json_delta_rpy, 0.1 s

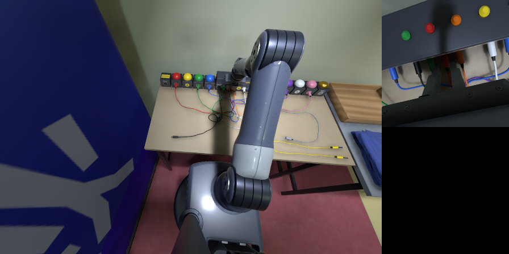R 661 -31 63, 32 1 -95, 3 -100 0, 21. Base. Head 5 62. Camera 6 159 729, 47 4 -88, 9 -100 0

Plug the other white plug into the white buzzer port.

{"arm": {"position": {"x": -21.0, "y": -0.2, "z": 8.1}, "rotation": {"roll": -0.1, "pitch": 1.9, "yaw": 4.7}}}
